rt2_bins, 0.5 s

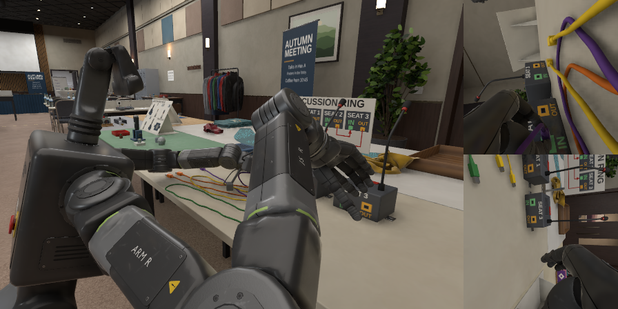R 469 -438 165, 30 -59 -75, 89 46 0, 96, tips 15 -12 123, 21 106 124, 4 106 125, -13 107 122, -28 104 102. L 708 -68 43, 86 -12 -50, 3 98 -19, 3, tips 13 -33 125, 16 -58 126, 6 -45 63, -10 -43 56, -22 -42 51. Base. Camera 15 -660 365, 58 77 -24, 80 -60 0

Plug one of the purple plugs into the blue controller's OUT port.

0 128 128 128 128 128 128 0 128 128 128 128 128 128 128 128 128 128 128 128 128 128 128 134 128 128 127 127 130 255 128 123 126 128 133 126 128 128 128 128 128 128 128 128 128 128 128 128
